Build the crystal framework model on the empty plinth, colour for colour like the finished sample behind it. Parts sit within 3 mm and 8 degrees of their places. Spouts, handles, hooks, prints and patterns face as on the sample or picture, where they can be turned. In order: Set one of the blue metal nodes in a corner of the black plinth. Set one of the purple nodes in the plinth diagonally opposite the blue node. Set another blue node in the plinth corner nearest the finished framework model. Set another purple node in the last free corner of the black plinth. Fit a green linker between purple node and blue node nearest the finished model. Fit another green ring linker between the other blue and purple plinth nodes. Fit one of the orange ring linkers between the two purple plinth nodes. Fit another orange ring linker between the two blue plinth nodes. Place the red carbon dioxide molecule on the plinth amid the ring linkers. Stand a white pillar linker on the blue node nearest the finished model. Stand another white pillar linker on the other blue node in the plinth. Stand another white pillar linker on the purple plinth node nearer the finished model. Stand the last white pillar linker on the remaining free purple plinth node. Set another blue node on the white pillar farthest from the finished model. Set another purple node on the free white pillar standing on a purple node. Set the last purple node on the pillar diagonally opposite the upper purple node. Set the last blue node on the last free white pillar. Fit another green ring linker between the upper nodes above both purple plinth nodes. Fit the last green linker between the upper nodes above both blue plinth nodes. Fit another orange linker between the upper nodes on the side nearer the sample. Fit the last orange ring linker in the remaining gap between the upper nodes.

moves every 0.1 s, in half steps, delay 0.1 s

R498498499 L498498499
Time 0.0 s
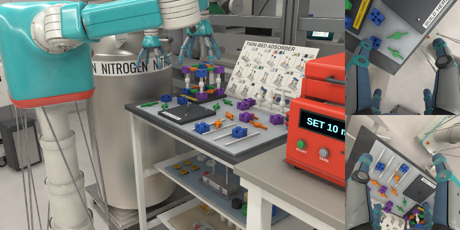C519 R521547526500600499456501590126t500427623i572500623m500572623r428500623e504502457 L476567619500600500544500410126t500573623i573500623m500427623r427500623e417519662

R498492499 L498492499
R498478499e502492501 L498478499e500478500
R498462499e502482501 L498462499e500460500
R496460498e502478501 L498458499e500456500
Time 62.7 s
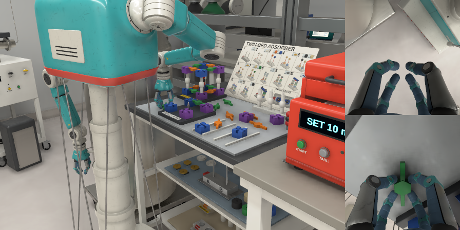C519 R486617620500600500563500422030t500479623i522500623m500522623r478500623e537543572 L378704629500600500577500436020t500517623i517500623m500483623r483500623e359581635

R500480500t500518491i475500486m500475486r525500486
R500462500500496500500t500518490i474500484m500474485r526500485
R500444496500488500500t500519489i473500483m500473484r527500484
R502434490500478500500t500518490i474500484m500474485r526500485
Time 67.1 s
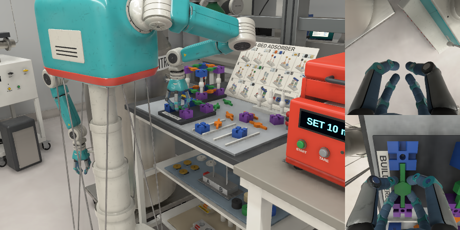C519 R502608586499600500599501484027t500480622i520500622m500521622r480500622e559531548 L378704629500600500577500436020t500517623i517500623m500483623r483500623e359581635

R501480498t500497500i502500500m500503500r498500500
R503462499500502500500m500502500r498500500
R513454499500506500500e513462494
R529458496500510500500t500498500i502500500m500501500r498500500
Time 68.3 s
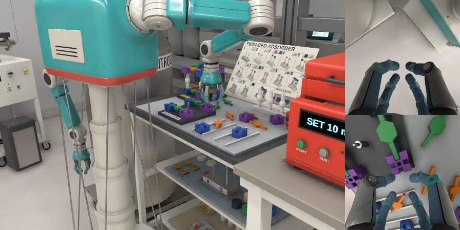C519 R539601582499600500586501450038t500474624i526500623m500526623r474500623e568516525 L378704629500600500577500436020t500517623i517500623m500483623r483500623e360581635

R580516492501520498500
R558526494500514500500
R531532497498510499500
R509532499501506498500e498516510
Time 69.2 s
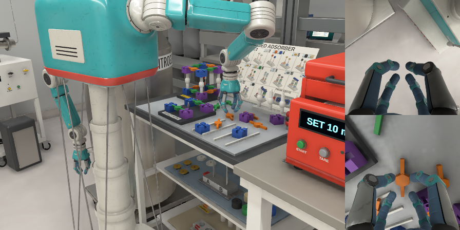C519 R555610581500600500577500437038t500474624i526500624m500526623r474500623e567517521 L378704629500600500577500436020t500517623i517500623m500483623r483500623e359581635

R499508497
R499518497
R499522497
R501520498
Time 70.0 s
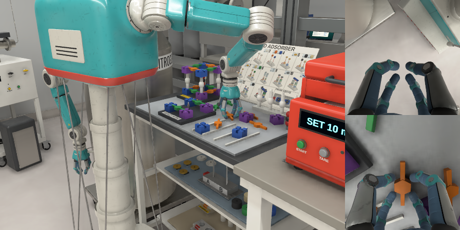C519 R555617580500600500577500437038t500474624i526500624m500526623r474500623e567521522 L378704629500600500577500436020t500517623i517500623m500483623r483500623e360581635

R501498498
hold
Rt500505500i495500500m500496500r504500500
Rt500506500i494500500m500495500r505500500
Rm500495500r505500500
Rt500507497i490500496m500491497r509500497
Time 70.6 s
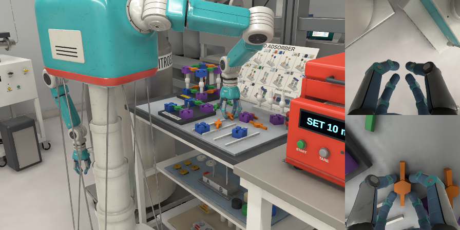C519 R555617580500600500577500437032t500477624i524500624m500523623r476500623e567522522 L378704629500600500577500436020t500517623i517500623m500483623r483500623e360581635

R498494499t500515493i479500489m500480490r520500490
R498478499498504499500t500512494i483500491m500483491r516500492
R496458500498510499500t500512495i483500492m500483492
R487446501500520500500t500512494i482500492m500482492r516500492
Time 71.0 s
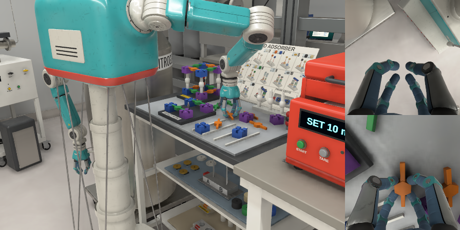C519 R555615580500600500577500436025t500481622i520500622m500520622r480500622e567521522 L378704629500600500577500436020t500517623i517500623m500483623r483500623e360581635

R478444502502530501500t500513494i481500491m500481491r518500492
R470454501500536500500i482500491r517500492
R463468503500538500500m500482491
R460478504500538500500t500512495i483500492m500483492r516500493
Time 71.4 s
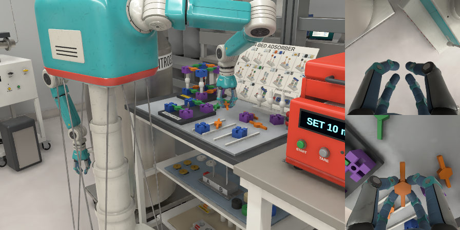C519 R551605581501600500562500422025t500481623i520500622m500520622r481500622e568516520 L378704629500600500577500436020t500517623i517500623m500483623r483500623e360581635

R458484503500536500500t500511495i484500493m500484493r515500493
R456490502500536500500i485500493m500485493r514500493
R456494502500538500500t500510496i486500494m500486494r513500494
R456496502499538502500t500509496i487500495m500487495r512500495e499512515
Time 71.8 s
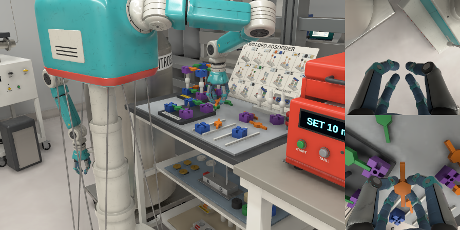C519 R542601581501600500538500408025t500481623i520500623m500520622r480500622e568517521 L378704629500600500577500436020t500517623i517500623m500483623r483500623e360581635

R458494503500536500500i488500495m500488495r511500495e498512516
R456494502500536500500t500508496i489500495m500489495r510500496e497514518
R452494503500538500500t500507497i490500496m500490496r509500497e497518520
R447494503500536500500r508500497e494520526
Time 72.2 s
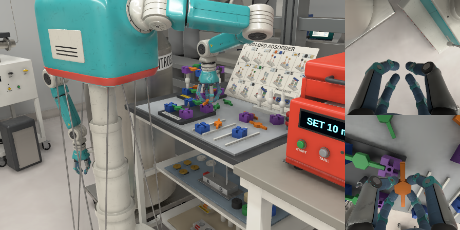C519 R531600582501600500508500400026t500481623i520500623m500520623r480500622e567521526 L378704629500600500577500436020t500517623i517500623m500483623r483500623e359581635

R447496503500534500500i491500496
R458506503500526500500t500506497m500491496
R471514502500518500500i492500497
R487512499r508500497
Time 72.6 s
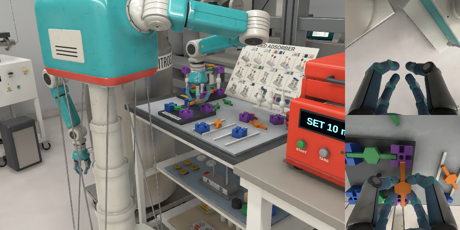C519 R522601583501600500485500401026t500481623i520500623m500520623r480500623e565526531 L378704629500600500577500436020t500517623i517500623m500483623r483500623e360581635

R496504499t500507497i490500496m500489496r510500496
Rt500509497i488500495m500487495r512500495
Rt500509496i487500494m500487494
Ri488500495
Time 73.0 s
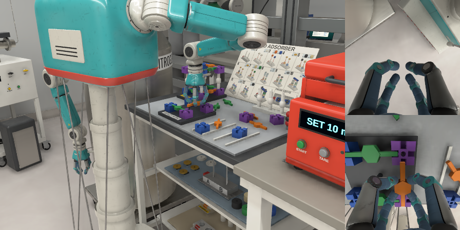C519 R521603583501600500483500401026t500481623i520500623m500520623r480500623e565527531 L378704629500600500577500436020t500517623i517500623m500483623r483500623e360581635

R501502498500502500500t500507497i490500496m500489496r509500496
R501508498t500506497i491500496m500491496r508500496
R501512498500502500500i492500497r508500497
R500510500t500506498
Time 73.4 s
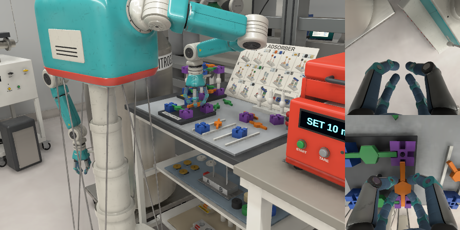C519 R521604583501600500482500402026t500481623i520500623m500520623r480500622e565528531 L378704629500600500577500436020t500517623i517500623m500483623r483500623e360581635

R500508500t500507497i490500496m500489495r510500496
R500506500t500509496i488500495m500487494r512500495
R498504499m500488495r511500495
Rt500508497i489500496
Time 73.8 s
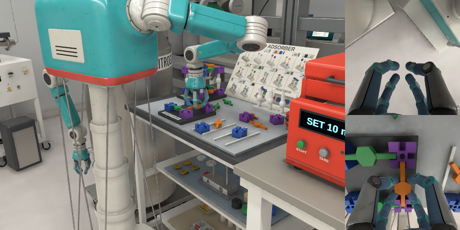C519 R521606583501600499482500402026t500481623i520500623m500520623r480500622e564529531 L378704629500600500577500436020t500517623i517500623m500483623r483500623e360581635

R500498500r510500496
hold
Rt500507497i490500496m500489496
Rt500506498i492500497m500491497r508500497
R500502500t500505498i493500497m500492497r507500497
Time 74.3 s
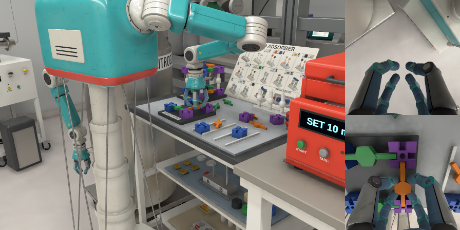C519 R521606583501600499482500402026t500481623i520500623m500520623r480500622e564529531 L378704629500600500577500436020t500517623i517500623m500483623r483500623e360581635

R501506498t500504498i494500498m500493497r505500498
R501510498i495500498m500495498r504500498
R501510498
R501508498i494500498m500493497r506500498
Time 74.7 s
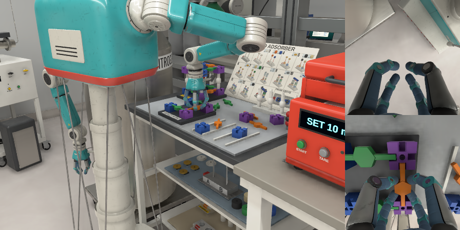C519 R521608583501600500482500402027t500481623i520500623m500521623r480500623e564530531 L378704629500600500577500436020t500517623i517500623m500483623r483500623e360581635

Rt500508497i489500496m500489495r510500496
Rt500510496i486500494m500485493r514500494
Rt500511495i485500493m500484493r515500493
Rt500510496i486500494m500485494r514500494
Rt500505498i493500497m500493497r507500497
R501500498t500499500i501500500m500501500r499500500
R501498498t500498500i502500500m500502500r498500500
R501496498t500497500i503500500m500503500r497500500
R499486497t500496500i504500500m500503500r497500500
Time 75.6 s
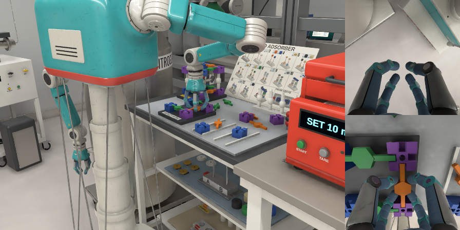C519 R521608583501600500482500402029t500479623i521500623m500522623r479500622e564530531 L378704629500600500577500436020t500517623i517500623m500483623r483500623e360581635

R499468497500498500500t500491500i509500500m500508500r491500500
R505460491500492500500t500490500i510500500m500509500r491500500
R512460481500482500500r493500500
R521472467500474500500r496500500
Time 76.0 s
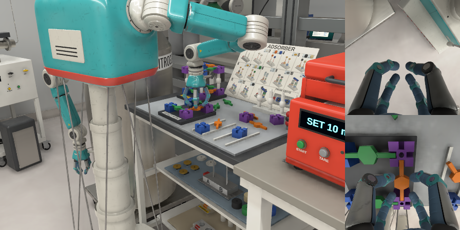C519 R522602582501600500486500401047t500469623i530500623m500529623r470500622e566525528 L378704629500600500577500436020t500517623i517500623m500483623r483500623e360581635

R527488459500470500500r498500501
R527502457500468500500
R527508459500466500500
R526508461500466500500
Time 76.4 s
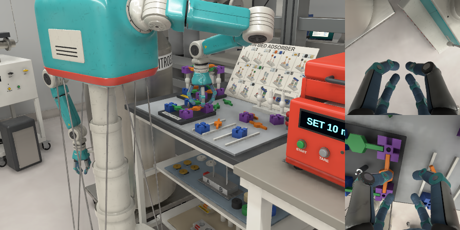C519 R527600574501600500506500400051t500467623i533500623m500532623r467500623e567521520 L378704629500600500577500436020t500517623i517500623m500483623r483500623e360581635

R526508461500466500500e502474462
R526508461500466500500
R528508461500466500500
R529508458500468500500
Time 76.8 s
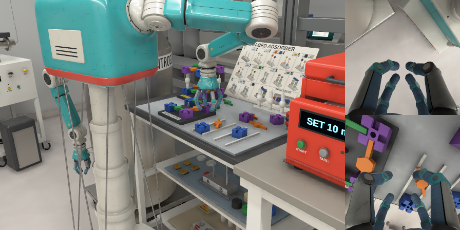C519 R532603566501600500531500405051t500467623i533500623m500532623r467500623e567516512 L378704629500600500577500436020t500517623i517500623m500483623r483500623e359581635

R531510452500468500500
R527516459500474500500
R518522475500484500500
R507518488500492500500
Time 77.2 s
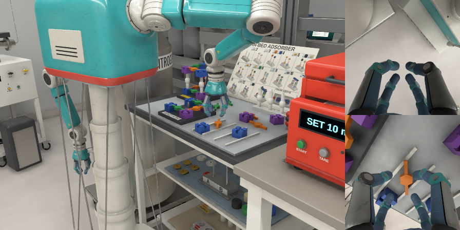C519 R539605557500600500552500414051t500467623i533500623m500532623r467500623e566512503 L378704629500600500577500436020t500517623i517500623m500483623r483500623e359581635

R501508496
R500500500
hold
hold
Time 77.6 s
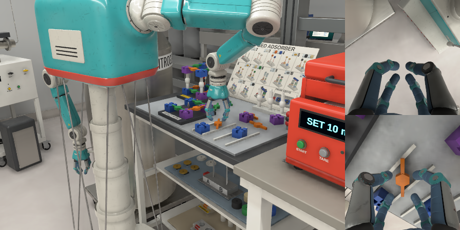C519 R540608555500600500555500416051t500467623i533500623m500532623r467500623e566513502 L378704629500600500577500436020t500517623i517500623m500483623r483500623e359581635

hold
R498514499
R499528497
R499528497
R501520498
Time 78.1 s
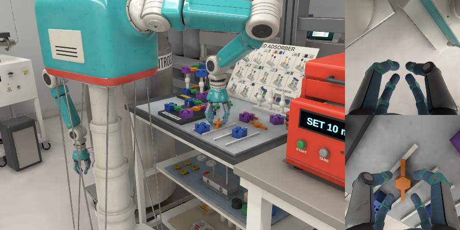C519 R540612555500600500555500416051t500467623i533500623m500532623r467500623e566515502 L378704629500600500577500436020t500517623i517500623m500483623r483500623e359581635

R500510500
R500502500
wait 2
Rt500508500i492500500m500493500r509500500
Rt500512500i489500500m500489500r512500500
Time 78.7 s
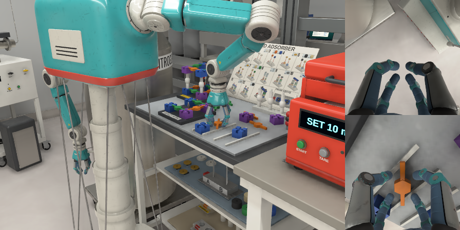C519 R540615555500600500555500416051t500467623i533500623m500532623r467500623e566517503 L378704629500600500577500436020t500517623i517500623m500483623r483500623e359581635

Rt500511500i488500500m500489501r511500500
Rt500508497i487500496m500488496r513500495
Rt500502500i498500500m500498500r503500500
Rt500506497i491500496m500491496r510500496
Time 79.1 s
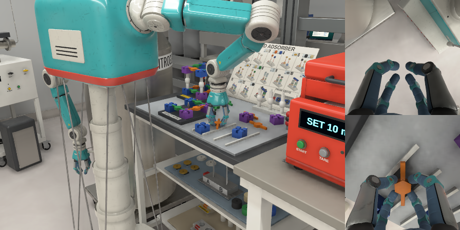C519 R540615555500600500555500416028t500479622i521500622m500521622r480500622e566517503 L378704629500600500577500436020t500517623i517500623m500483623r483500623e359581635

Rt500516493i478500489m500478489r522500489
Rt500524485i467500477m500466477r534500476
R500488500i467500477
R498472499499502502500t500521487i470500480m500470480r531500479
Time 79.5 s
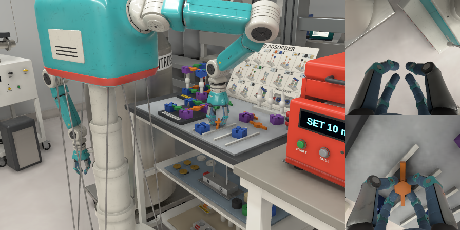C519 R540614555500600500555500416024t500481622i519500622m500519622r481500622e566517503 L378704629500600500577500436020t500517623i517500623m500483623r483500623e359581635

R492458510500506500500t500520489i471500482m500471482r529500481
R482450525500510500500i472500482e505482515
R468454545500518500500t500519489m500472482e508496540
R454468564500526500500i473500483m500472483r528500482e510516564
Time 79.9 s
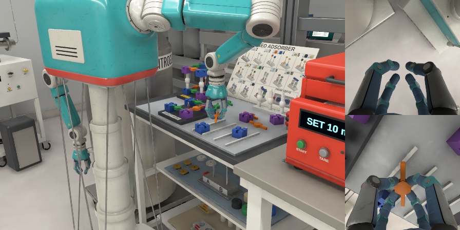C519 R538607558500600501551500414024t500481622i519500622m500519622r481500622e566513504 L378704629500600500577500436020t500517623i517500623m500483623r483500623e359581635

R446478573500530500500t500519490i473500484
R447482576500532500500m500473484
R449482572500532500500r527500483
R449482570500534500500t500518490i474500484
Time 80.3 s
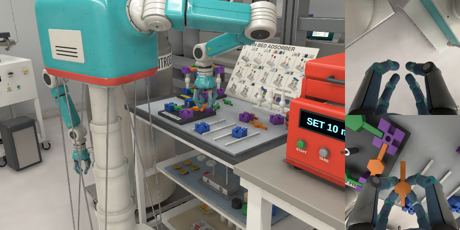C519 R528602573500600500532500405024t500481622i519500622m500519622r481500622e567519519 L378704629500600500577500436020t500517623i517500623m500483623r483500623e359581635

R449482570502534501500i474500485m500474485r526500484
R449482570502534501500
R447484572500532500500t500517491i475500486m500475486r525500485
R445482575501530498500i476500486e470516589
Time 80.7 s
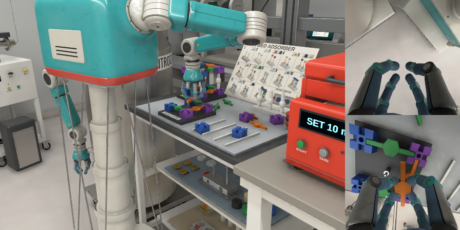C519 R515598590500600501504501400024t500481622i519500622m500519622r481500622e563527541 L378704629500600500577500436020t500517623i517500623m500483623r483500623e359581635

R450490569503526499500
R459506555502520501500m500476486
R474520535500514500500
R487528517500510500500
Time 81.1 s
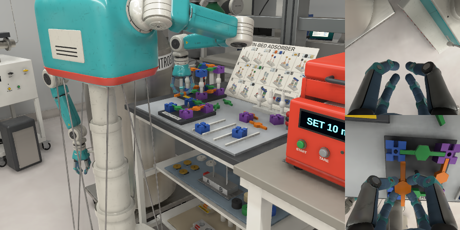C519 R506597603501600501488501401025t500481622i519500622m500519622r481500622e557530553 L378704629500600500577500436020t500517623i517500623m500483623r483500623e360581635

R495524507
R499512502
hold
hold
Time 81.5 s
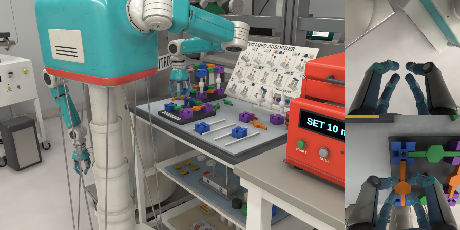C519 R505602605501600501483501401025t500481622i519500622m500519622r481500622e555533556 L378704629500600500577500436020t500517623i517500623m500483623r483500623e360581635

hold
R499504497501500498500
R501510498
R500510500501500498500
R500508500
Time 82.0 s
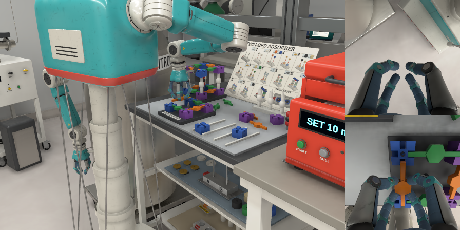C519 R505604605502600501483502401025t500481622i519500622m500519622r481500622e555534555 L378704629500600500577500436020t500517623i517500623m500483623r483500623e360581635

R498508499
R498506499
R500502500
R500500500
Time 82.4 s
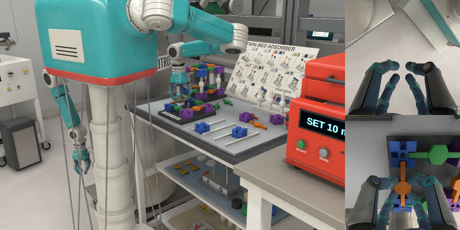C519 R505606605502600501483502401025t500481622i519500622m500519622r481500622e554535556 L378704629500600500577500436020t500517623i517500623m500483623r483500623e360581635

hold
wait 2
R499502497
R499504497
R499508497
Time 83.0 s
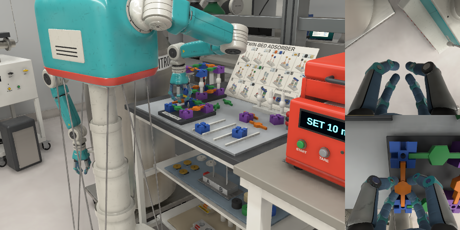C519 R505606605502600502483502401024t500481622i519500622m500519622r481500622e554536555 L378704629500600500577500436020t500517623i517500623m500483623r483500623e360581635

R498510499
R499510497
R499508497
R499506497
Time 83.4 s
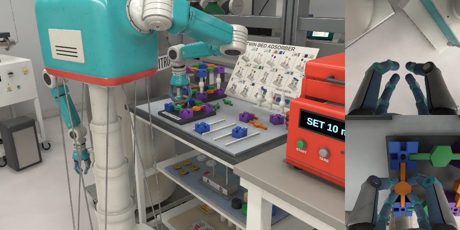C519 R505608605502600502483502401024t500481622i519500622m500519622r481500622e554537555 L378704629500600500577500436020t500517623i517500623m500483623r483500623e360581635

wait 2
R499502497t500509496i487500494m500487494r513500494
R499500497t500499500i499500500m500499500r501500500
Rt500499500i501500500m500501500r499500500
R499496497t500498500i502500500m500502500r498500500
R500480496t500498500i502500500m500503500r497500500
R504462495
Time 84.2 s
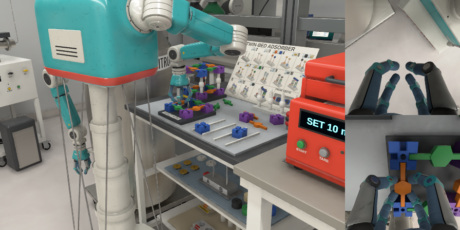C519 R505608605502600502483502401029t500479622i522500622m500521622r479500622e554537555 L378704629500600500577500436020t500517623i517500623m500483623r483500623e360581635

R520452488m500501500
R536452478500502500500t500498500i502500500m500502500r497500500
R560466461t500497500
R577482450499502502500t500497501i502500501m500502501
